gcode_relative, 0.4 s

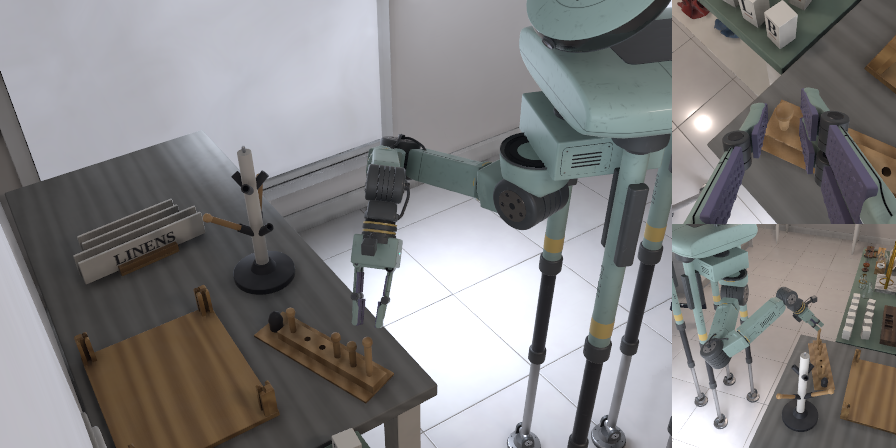R 580 182 158, 24 60 -77, 92 -38 0, 27. Base. Camera 683 1168 1101, -5 -81 -59, -99 11 -7

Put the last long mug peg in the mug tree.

G91 G1 X0.5 Y3.2 Z-9.0
